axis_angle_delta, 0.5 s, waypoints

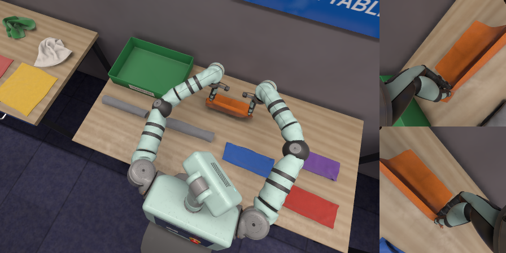R 609 -107 119, -58 0 -81, 81 0 -58, 0, tips 12 32 106, 15 43 106, 3 42 106. L 610 105 119, -58 1 -82, -82 0 58, 0, tips 13 -33 104, 22 -39 105, 3 -42 105. Base. Camera 83 13 1122, 32 13 -94, 38 -93 0

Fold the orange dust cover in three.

right position: 3.8 0.0 0.3; rotation: 0.01 -1.00 0.04 6.9; thumb: 0.2 2.1 -0.8; index: 0.1 -1.3 -0.5; middle: 0.1 -0.6 -0.3
left position: 4.0 0.0 0.3; rotation: -0.01 -1.00 -0.05 6.9; thumb: 0.2 -1.7 -0.7; index: -0.6 1.0 -0.5; middle: 0.1 0.4 -0.2
base: 0.0 0.0 0.0
